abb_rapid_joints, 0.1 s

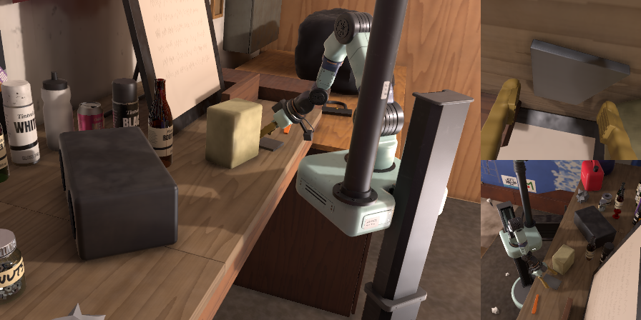R joints -1 28 133 131 31 -160, 413 94 29, 58 40 -71, -57 82 0, 90. Torso joints 855. Camera -681 726 517, 81 -42 -42, -43 -90 7
MoveAbsJ [-1.2,28.0,133.3,130.7,30.7,-159.9], vmax, fine, tool0;
g_MoveTo 90.0;
Set_torso [855.4];

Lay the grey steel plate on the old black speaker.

MoveAbsJ [-1.7,30.4,132.9,134.1,31.6,-163.3], vmax, fine, tool0;
